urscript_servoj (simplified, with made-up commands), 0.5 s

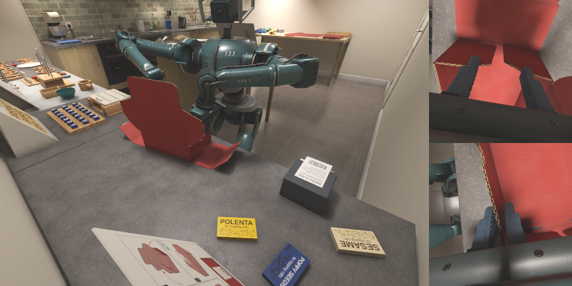R joints 113 42 -119 119 -72 48 -23, 391 -76 59, 2 41 -91, 100 -2 1, 14. L joints 102 37 -99 98 103 -79 -32, 470 119 89, 0 -15 -99, 100 -2 0, 57. Torso joints 284. Base. Camera 979 461 480, -71 -40 -58, -49 87 -1
right: servoj([1.9736, 0.7305, -2.0781, 2.0725, -1.2495, 0.8371, -0.3973])
right: rq_move(223)
left: servoj([1.7778, 0.6455, -1.7335, 1.7139, 1.8044, -1.3843, -0.5547])
left: rq_move(123)
set_torso([0.284])
set_base([0.000, 0.000, 0.0000])

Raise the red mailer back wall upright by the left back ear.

right: servoj([2.1030, 0.8155, -1.9986, 2.0364, -1.1486, 1.1099, -0.7706])
right: rq_move(151)
left: servoj([1.7673, 0.6396, -1.7402, 1.7044, 1.8035, -1.3820, -0.5610])
left: rq_move(122)
set_base([0.000, 0.000, -0.0001])
